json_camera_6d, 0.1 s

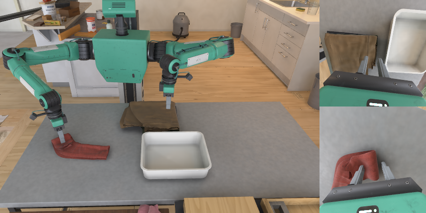R -487 153 1202, 6 89 46, -51 -37 78, 52. L 42 -11 1168, -1 83 55, -8 55 -83, 29. Base. Camera 815, 1 -83 -55
{"right": {"position": [-0.487, 0.153, 1.202], "rotation": [-0.858, 0.277, -0.433, -0.511, -0.367, 0.777], "gripper": 0.052}, "left": {"position": [0.042, -0.011, 1.168], "rotation": [0.997, 0.051, -0.060, -0.078, 0.549, -0.832], "gripper": 0.029}, "base": [0.000, 0.000, 0.000]}

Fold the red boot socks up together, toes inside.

{"right": {"position": [-0.486, 0.156, 1.204], "rotation": [-0.858, 0.277, -0.433, -0.511, -0.368, 0.777], "gripper": 0.052}, "left": {"position": [0.042, -0.011, 1.168], "rotation": [0.997, 0.051, -0.060, -0.078, 0.549, -0.832], "gripper": 0.029}, "base": [0.000, 0.000, 0.000]}
